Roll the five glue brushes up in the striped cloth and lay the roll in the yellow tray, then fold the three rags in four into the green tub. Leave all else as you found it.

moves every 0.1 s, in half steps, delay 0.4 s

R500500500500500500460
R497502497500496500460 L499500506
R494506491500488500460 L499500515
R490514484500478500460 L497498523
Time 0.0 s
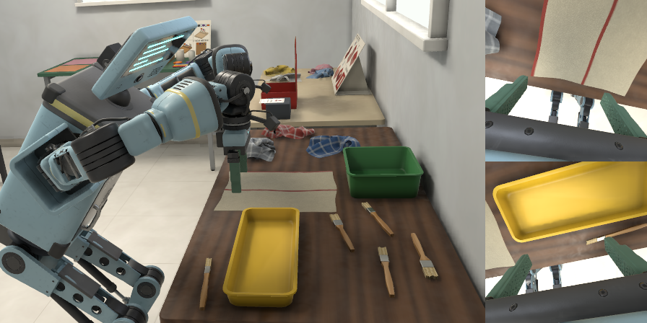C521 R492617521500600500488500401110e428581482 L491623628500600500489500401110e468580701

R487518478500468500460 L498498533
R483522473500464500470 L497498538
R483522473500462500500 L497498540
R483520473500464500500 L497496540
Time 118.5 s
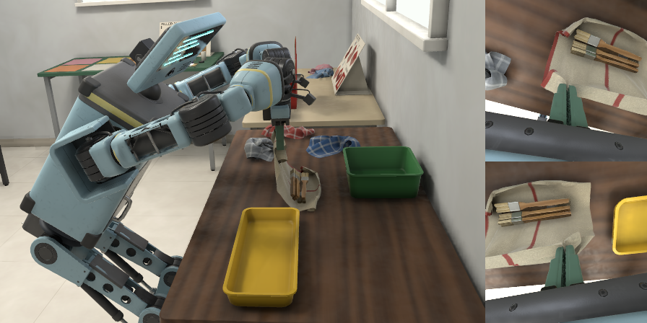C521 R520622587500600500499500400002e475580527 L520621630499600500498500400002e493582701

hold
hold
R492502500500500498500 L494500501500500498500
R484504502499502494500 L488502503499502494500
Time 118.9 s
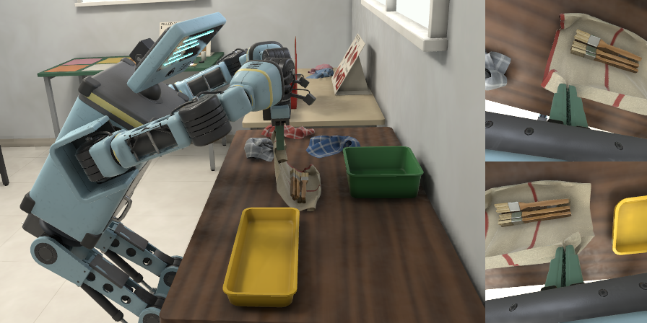C521 R520622587500600500499500400002e475580527 L520621630499600501498500400002e493582701

R474504504498504492500 L480504503500504490500
R468506503500504490500 L474506504499504488500
R466508504499504488500e482488476 L472508503499504488500
R466508504499504488500 L472508503497504488500
R466510504499504488500 L472510505498504490500
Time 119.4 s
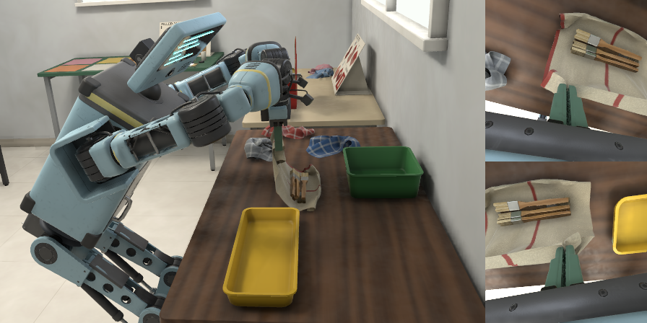C521 R518622588502600500498500400002e474580525 L519621630501600500498500400002e493581702

R466514504499502488500 L472512505499502488500
R468518503497502488500 L472516503499502488500e492492516
R470520503498500490500 L470518503499500488500
R472520505500500490500 L470522503497500488500
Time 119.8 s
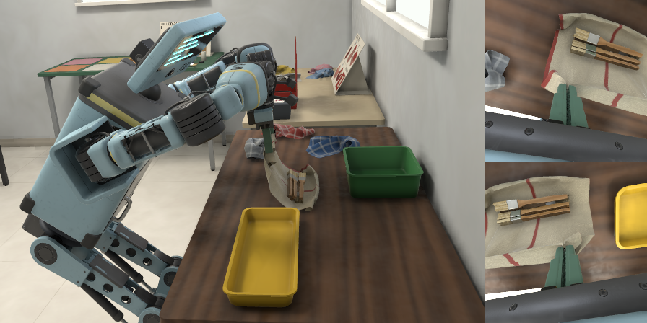C521 R511624589510599499495499400002e471578521 L513623631511599499495500400002e492581706

R474522502499500488500 L472522503497500488500
R472522503499500488500 L474522504500500490500
R472524503499500488500 L474524504499500488500
R474524504497500488500 L474524502497500488500
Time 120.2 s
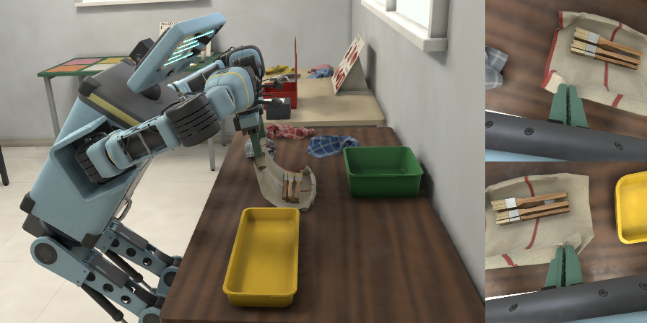C521 R504627589519598498494499400002e469577518 L507626632520598498494499400002e490580710

R476526504498500490500 L474526502498500490500
R476528504498500490500e500496502 L476528504500500490500
R478530501500500490500 L478528501500500490500
R478528503500500490500 L478528501498500490500
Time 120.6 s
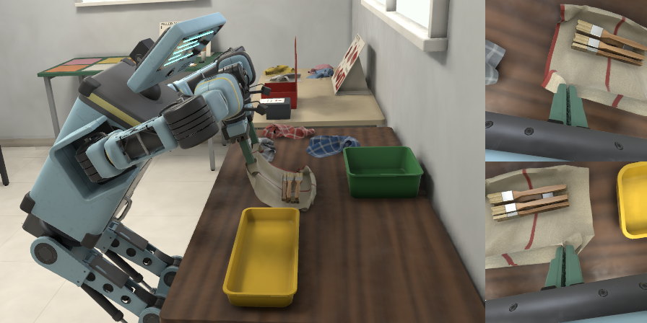C521 R498632590528596497494499400002e468578516 L501632632528596497494499400002e490581712

R478528501498500490500 L478528503498500490500
R482522502498500492500 L482524502500502492500
R488516503499500496500 L488516501501502494500
R494510499500500498500 L494508501500500498500
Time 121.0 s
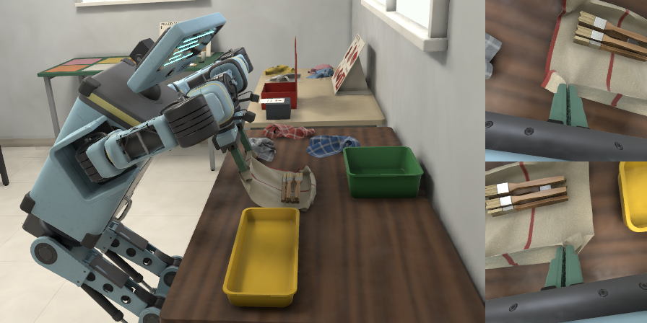C521 R493638591536593496494498400002e468577517 L496637633536593496494498400002e490582711

L498502500
R500500500 Le497494497
hold
hold
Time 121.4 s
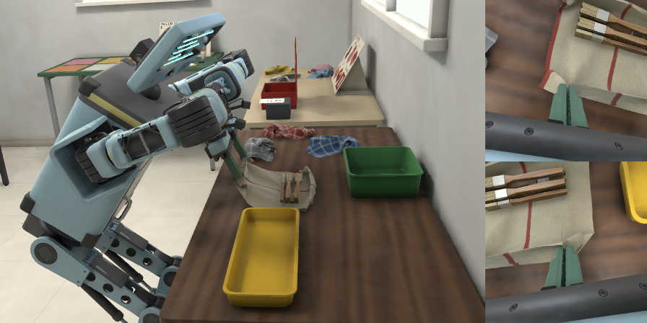C521 R489643591541591495493498400002e470578518 L492643633542591495493498400002e491583710

B499500500
B490500500
B476500500
L494496501500500498500 B465500501
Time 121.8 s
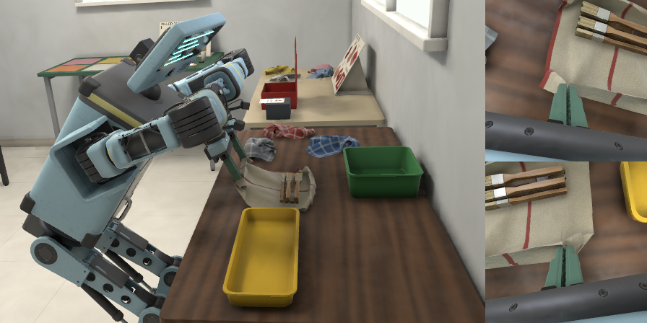C521 R489644591542591495493497400002e470579518 L492643633542591495493498400002e491583710

L492496502 B465500501
B475500501
hold
hold
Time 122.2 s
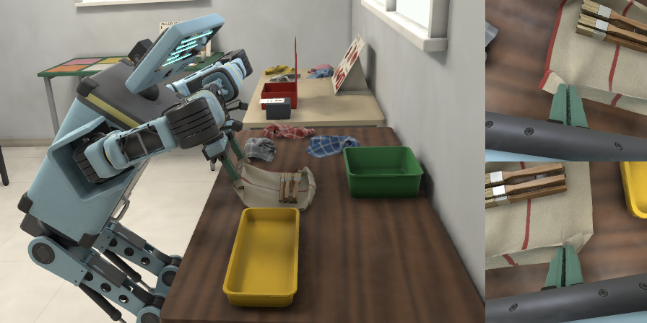C521 R486644591541591495493498400002e465579519 L488643634541591495493498400002e487583710

hold
hold
hold
hold
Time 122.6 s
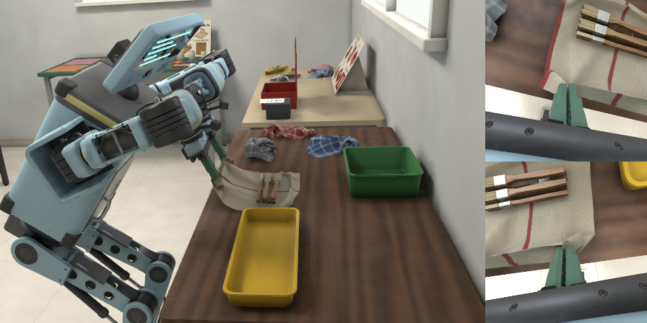C521 R473643593542591495494497400002e455578520 L476643636543590495493498400002e475583712

hold
R500500500
hold
hold
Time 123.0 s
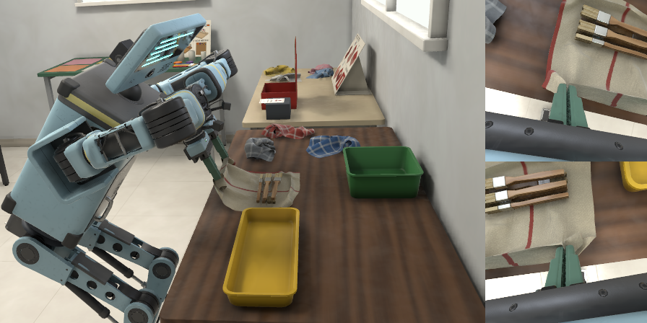C521 R474643593542591495494498400002e455578520 L477643635542591495493498400002e476583712

hold
R498506500 L498506500
R494514501500500498500 L494514499500500498500
R490524500499500496500 L490524500499500496500
R488530501501500496500 L486530501
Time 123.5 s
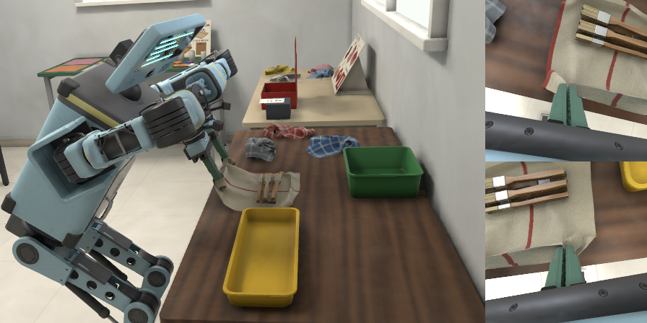C521 R474643593542591495494498400002e455578520 L477643635542591495493498400002e476583712

R488532503501500496500 L488534501500502498500
R490534502 L490534500500502498500
R492536502 L492536502500500498500
R496534499 L496534501
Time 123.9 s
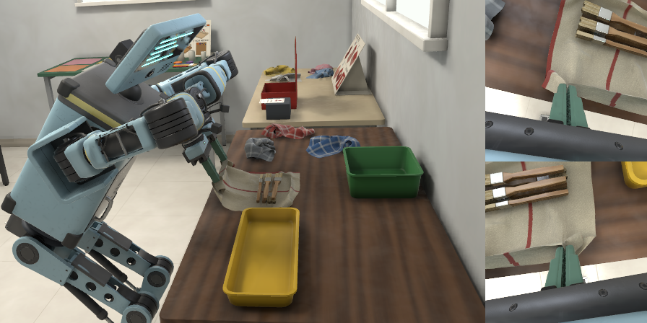C521 R473646593543590495493497400002e456580521 L476646635544590495493498400002e477584711

R498528500 L498528499
R498520500e506506507 L498520499e503506493
R498510500 L498512500
hold
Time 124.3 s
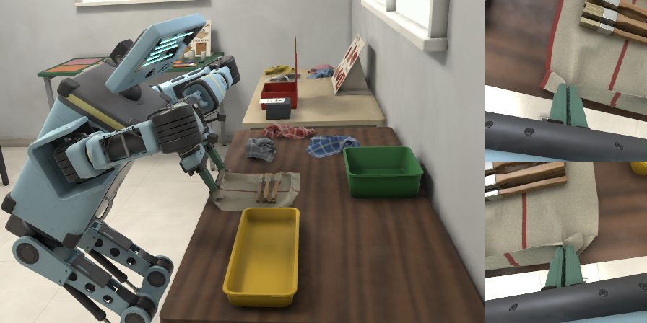C521 R471654594545589495493498400002e459584523 L474653636545589494493497400002e479588708

hold
hold
R500500500500500500532 L500500500500500500532
hold
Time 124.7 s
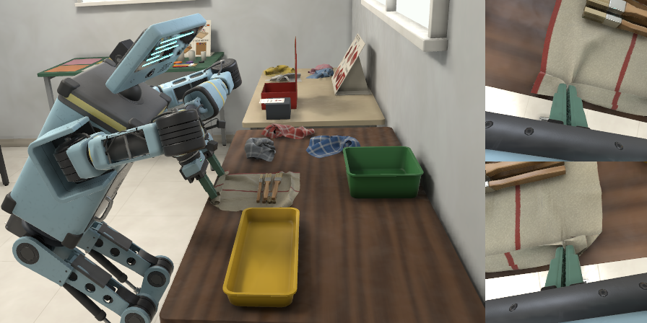C521 R471658594545589495493498400002e460586524 L473658636545589494493497400002e480590707

hold
hold
hold
hold
hold
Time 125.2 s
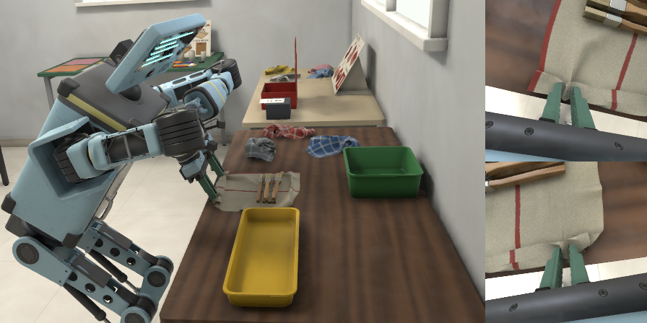C521 R471658594545589495493498400019e460586524 L473658636545589494493497400022e480591707

hold
hold
hold
hold
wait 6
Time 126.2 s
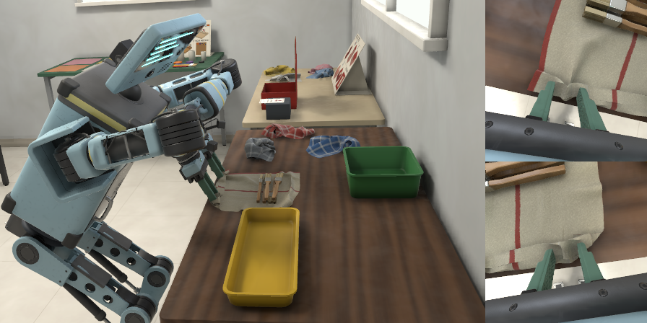C521 R471658594545589495493498400034e460586524 L473658636545589494493497400034e480591707

hold
hold
hold
hold
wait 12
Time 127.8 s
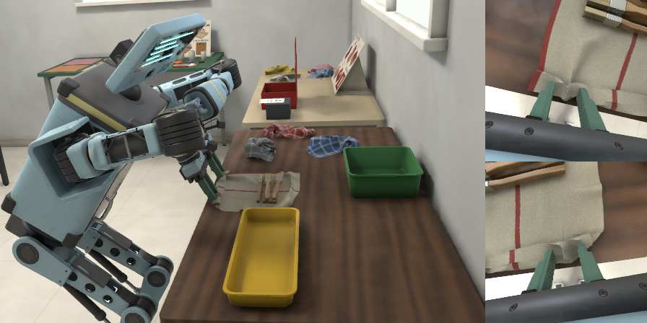C521 R471658594545589495493498400034e460586524 L473658636545589494493497400034e480591707

hold
hold
hold
hold
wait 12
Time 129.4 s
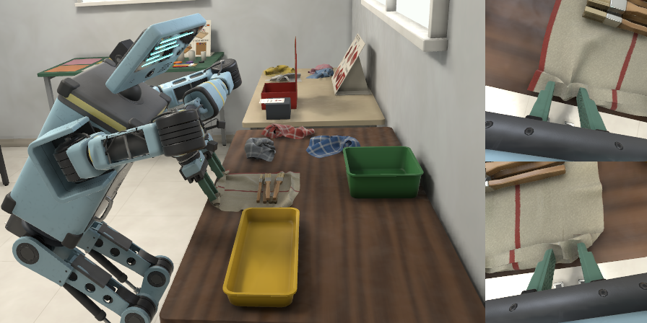C521 R471658594545589495493498400034e460586524 L473658636545589494493497400034e480591707

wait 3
R493498497501502506500 L496496501504502507500
R483494496503506514500 L492492502506504515500
R474484494504508524500 L486482503506506523500
R474470496505508532500 L484470502505506530500
R485452497506504534500 L492452500506504534500
R501438498505502532500 L506438499505502532500
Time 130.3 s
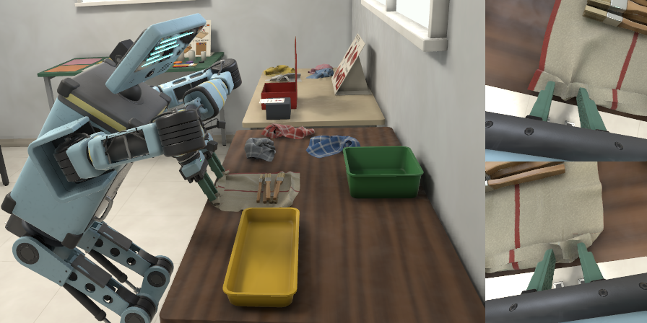C521 R470658593543590495493498400034e460586524 L473658636543590495492498400034e480590707

R530446495504500524500 L532446497504500524500
R556462493502500516500e494496491 L556462495502500516500
R570476492500500510500 L570478492500500510500
R574482491502500508500 L574484493502500508500e504502491
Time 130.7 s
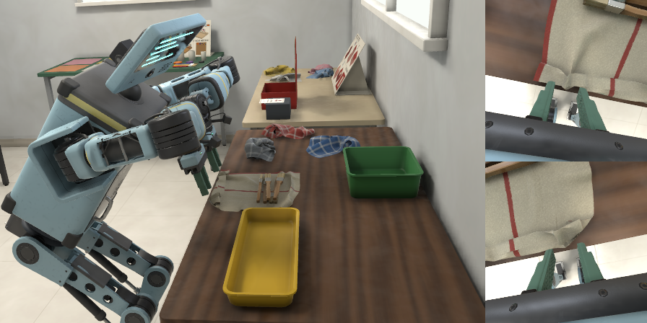C521 R465652592523597497488500401034e457585518 L470651636524597498489500401034e478588711

R574486491501500506500 L574488493502500508500e505500486
R576486490501500506500 L574486491501500506500
R576486490499500506500 L574486491501500506500
R576488490499500506500 L576488490501500506500
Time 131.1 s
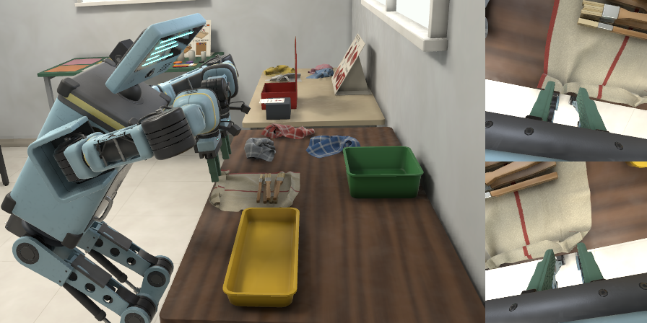C521 R475642591510600498488500401034e455584516 L481642635510599499488500401034e477587713

R576494490501500506500e517506527 L576494492501500506500
R576500490501500504500e518502533 L574500493501500506500
R574508491500500502500 L574510491
R574518491 L574520491
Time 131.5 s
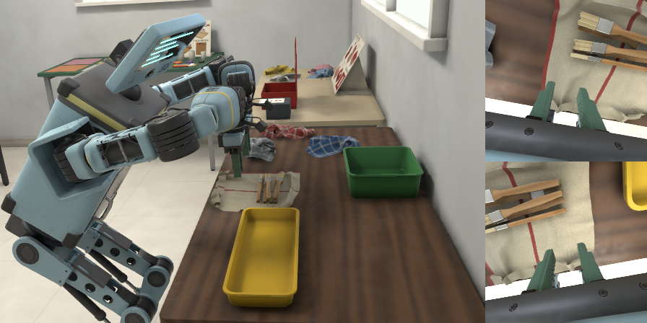C521 R492639589504600499488500401034e458586519 L497639633504600500488500401034e479588709

R574528491 L574528493
R570530492 L570528492e509516461
R556524493 L556524493e505510468
R542516494 L540518495
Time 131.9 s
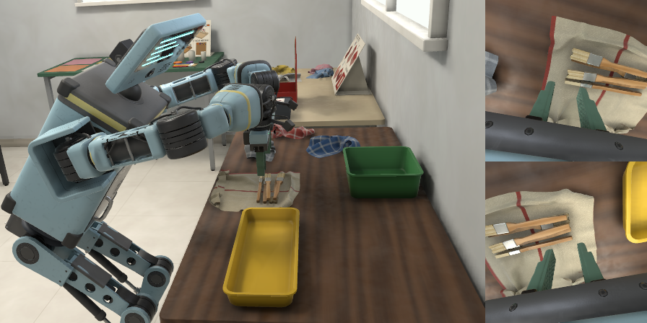C521 R508639587500600500488500401034e461587526 L513638631499600501488501401034e481590701

R520508497 L520510497
R506502501
hold
hold
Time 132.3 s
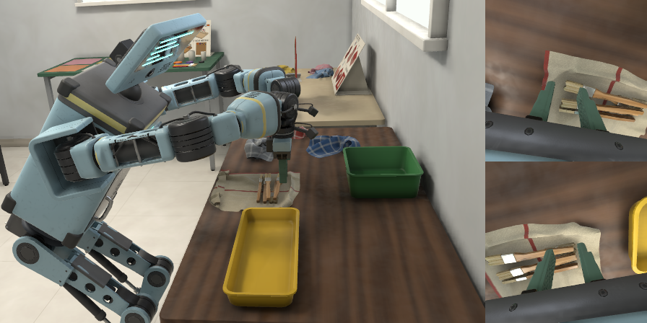C521 R522645585500600500488500401034e466593533 L528644629500600500488500401034e484594693

R498510500 L504510501
R499520502 L506520501
R499532502 L508532500
R499540504e502512500 L512540499
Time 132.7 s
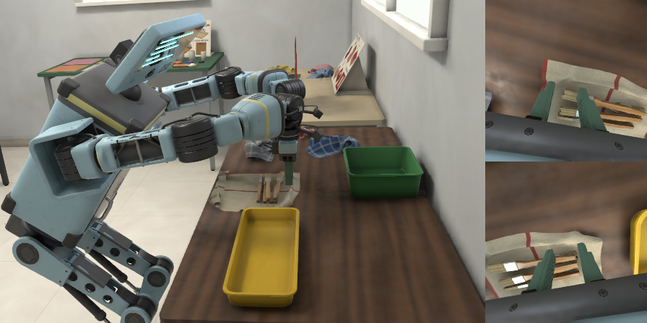C521 R525646585500600500488500401034e466594535 L530645629500600500488500401034e484595691

R499546502 L511546502
R499544502 L508544500
R498536500 L504538501
R500524500 L500526500498500500500
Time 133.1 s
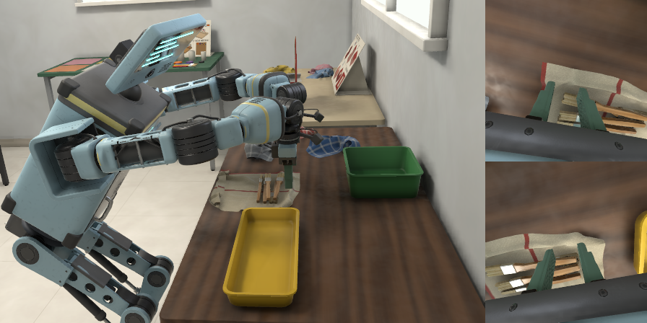C521 R525650585500600500488500401034e467596535 L531649629500600500488500401034e484597691

R500512500 L500514500
L500504500
R500500500
hold
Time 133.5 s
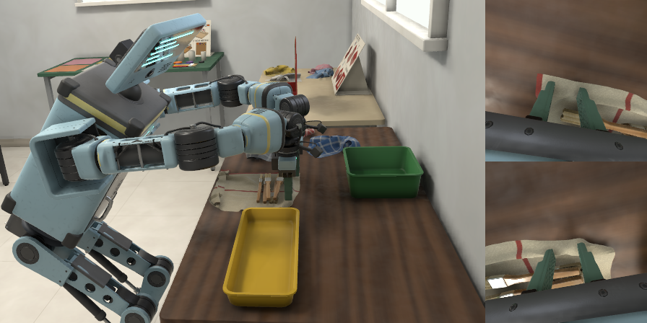C521 R524659586500600500488500401034e467599534 L533658629500600500488500401034e485602690

hold
R500504500 L500502500
R500506500 L500506500
R500508500 L500508500
R500506500 L500508500
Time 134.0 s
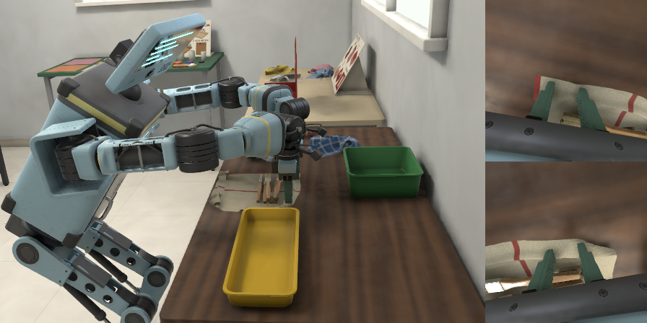C521 R524660586500600500488500401034e467600534 L533660629500600500488500401034e485603690

R500506500 L500508500
R500504500 L500506500
R502504500
hold
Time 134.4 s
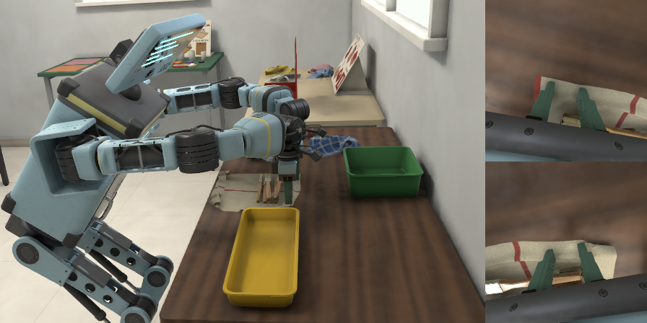C521 R524661586500600500488500401034e467601534 L533661629500600500488500401034e485603690

hold
R500504500500500500493 L500508500502500500493
R500504502 L500508498
R501506504500500500493 L499508496500500502493
R501506504500500502493 L499508496
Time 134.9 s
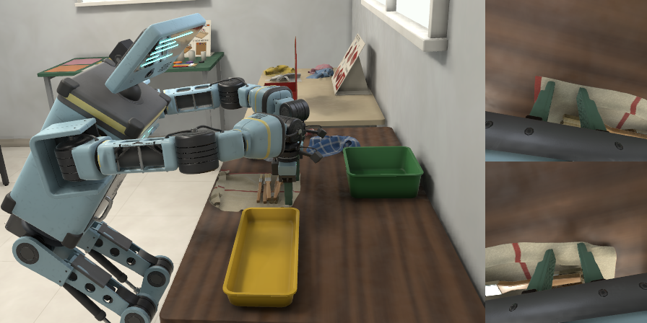C521 R524662586500600500488500401034e468601534 L533661629500600499488499401034e485604690

R501508504500500502493 L499508496500500500493
R501508506500500500493
R501508506500500500493 L499508496500500502494
R501508504500500500495
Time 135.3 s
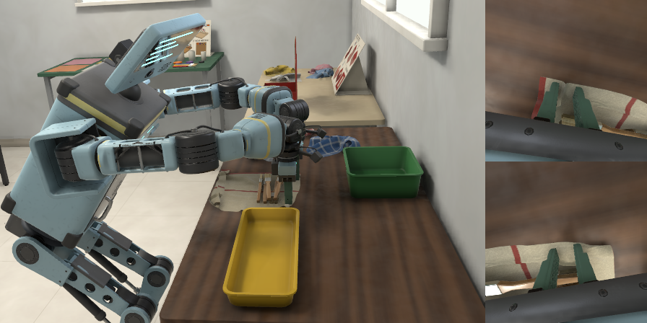C521 R524662586501600499488500401024e468601535 L533661629500600500488500401022e485604690

R500508502502500501497 L502508500502500500497
R500508500500500502497
L500508500500500500497
R500508500500500500497
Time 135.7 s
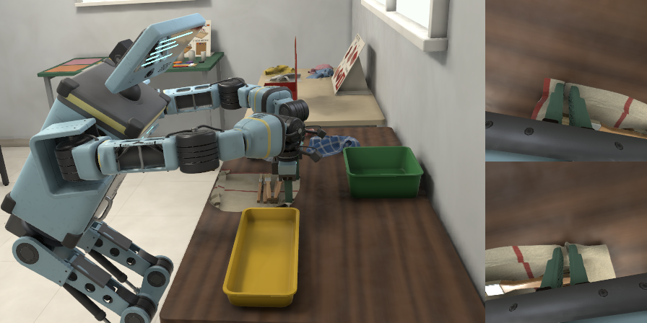C521 R525662587501600499488499401010e468601536 L533661628500600499488499401009e485604689

L500508502500498502500
hold
R500508498500500502504
L500508502500500500504
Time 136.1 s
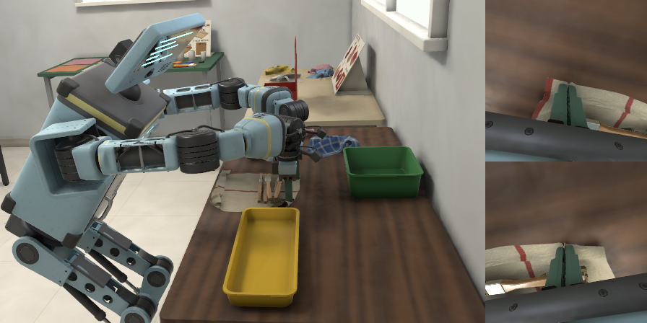C521 R525662587500600500488500401002e468602536 L533661627501600500488500401002e485604689

hold
hold
R506504499 L506504501502500501500
R510498498498498500500 L512498499
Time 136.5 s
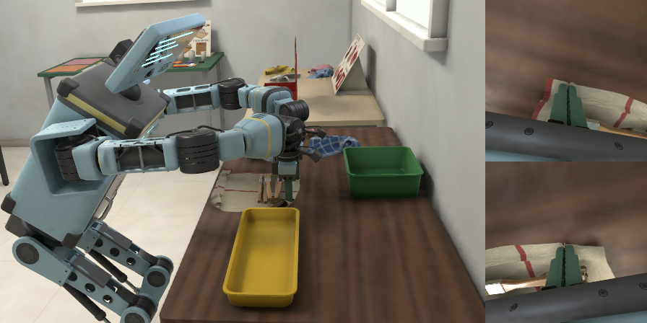C521 R525662587501600500488500401002e468602535 L533661627500600499489500401002e485604689

R518492498 L518492500
R524486496500500498500 L522486499
R528484497499500494500 L528484495501502494500
R530486497499500488500 L528484495499502488500
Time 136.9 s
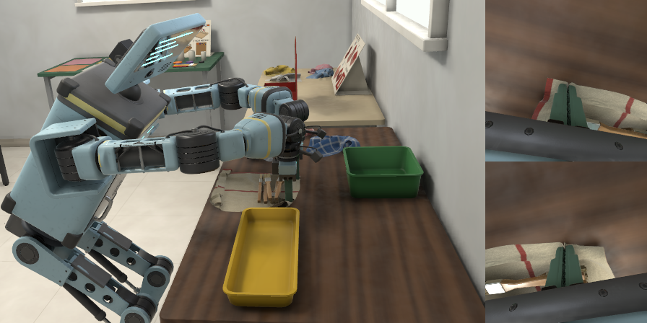C521 R525662587500600500488500401002e468602536 L533661627501600500489500401002e485604689

R522484499498500482500 L518480498498500482500
R510480498497500478500 L508474500497500478500
R500478500497500478500 L496472499497500478500
R494478499499500478500 L490474500497500478500
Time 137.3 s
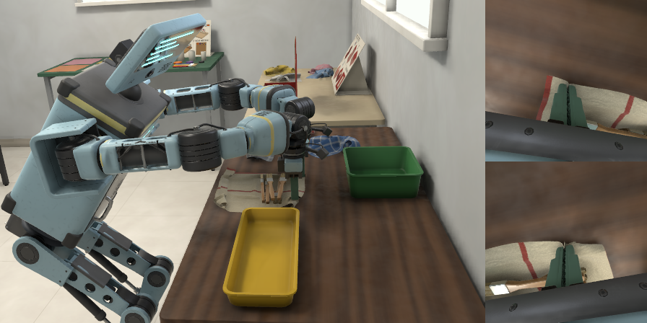C521 R530660587502600499489499401002e469601539 L538659627502600500488501401002e486603685

R490480500499500478500e486474468 L486476501497500478500
R486482501497500478500 L484478502497500480500
R484484502497500480500 L480480503497500480500e492478535
R482486502497500480500 L478484503497500478500e491480533
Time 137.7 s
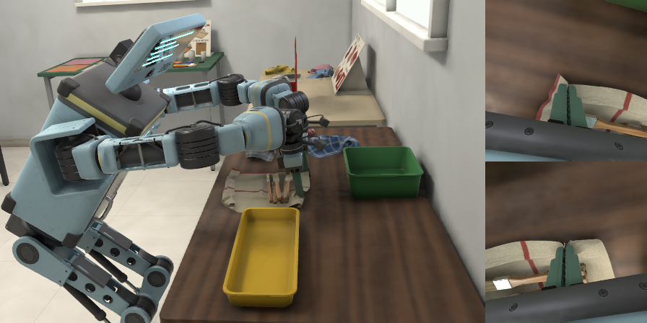C521 R533656586516599497489499401002e467598535 L540654627516599499488501401002e485600690

R482486502497500478500 L478486503497500478500e491482531
R480488503497500478500 L478486501497500480500
R482486502497500480500 L478484501497502480500
R482490502497500480500 L478486503497502480500
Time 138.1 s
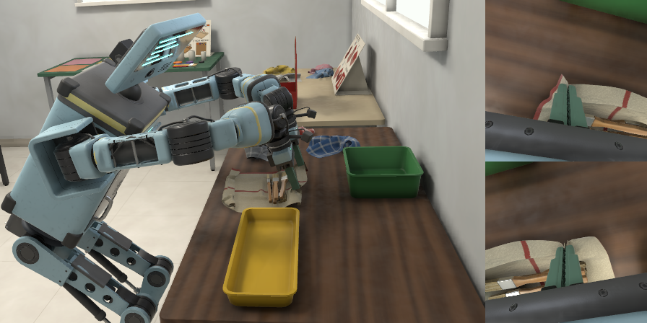C521 R530652587532595496489500401002e464593529 L536649627532595497488500401002e483596698

R484490502498500484500 L482488502498500484500
R488492503499500488500 L486492501499500488500
L492496500
R498500500 L498498500500500498500
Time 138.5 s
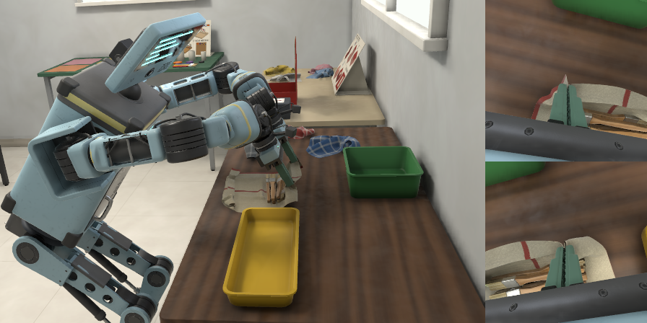C521 R526649587547588494489500401002e462590524 L531646628547588495488500401002e481592704

hold
hold
hold
hold
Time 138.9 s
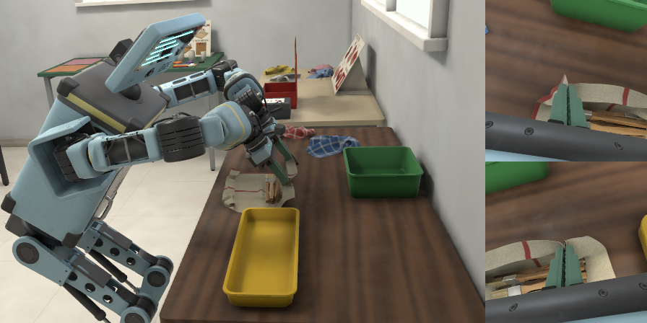C521 R523647588555583494489500401002e460589522 L528644628555583494488501401002e480591707

R498498499499500496500 L496498501499500496500
R494494499498500492500 L490496502500500492500
R488492501499500488500 L482492502499498488500
R484490500498500484500 L478490503498498484500
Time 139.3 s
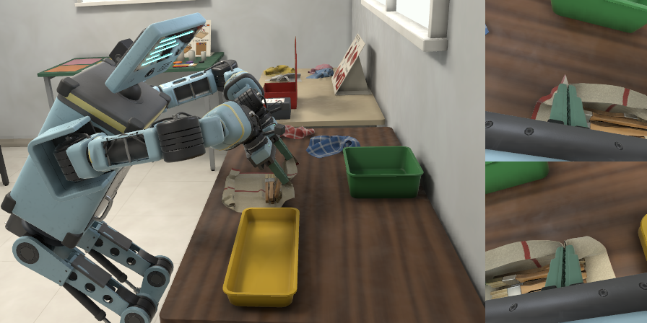C521 R523647588555583494489500401002e460589522 L528644628555583494488500401002e480591707

R480494501498500482500e493490496 L476492504498500482500e495488512
R480496503498500484500 L476496504498500484500
R480498503496500484500 L476500502498500484500
R480502501497500486500 L476506502498500484500
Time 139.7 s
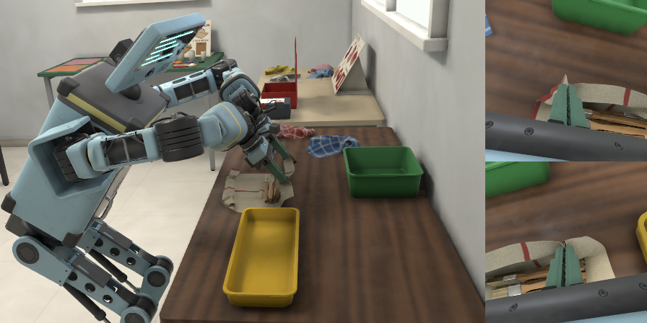C521 R521646588561579493489500401002e460588521 L526643628561579493489500401002e480591708

R480508503499500486500 L478510503499500486500
R480508503499500486500 L478510503499500486500
R480508503499500486500 L478512503499500486500
R480510503499500486500 L478514501497500488500
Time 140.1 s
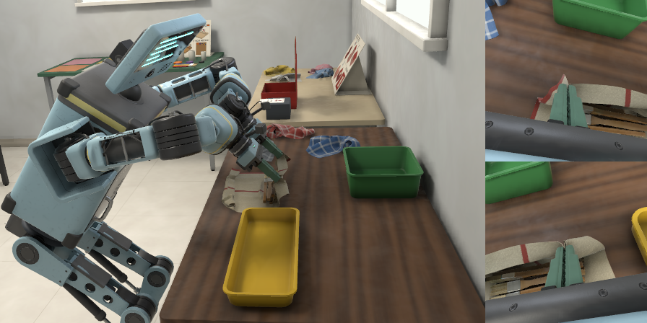C521 R517645588570571492489499401002e459587521 L520642629570571492489501401002e479589710

R482510502498500490500e504500509 L480514501498500490500
R484512502498500492500 L480518501500500492500e505504495
R484512502501500494500 L482518502500500492500
R484512502501500494500 L484518502498500492500
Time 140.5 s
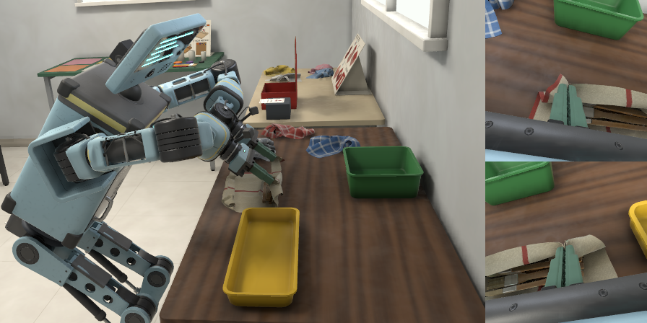C521 R513646588577563491489500401002e459589520 L516645630577563492489501401002e479592710

R486516501499500494500 L484522502
R488516503 L484522502499500496500
R490514500500500498500 L488520503
R494512499 L494514499
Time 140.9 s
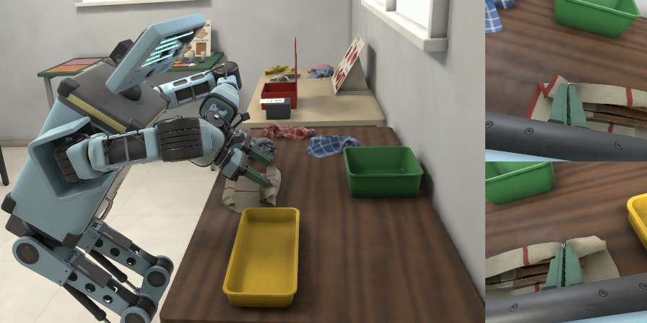C521 R509649589581558491489500401002e460589522 L512648630581558491489500401002e480593708

R496508501 L498508499
hold
hold
hold
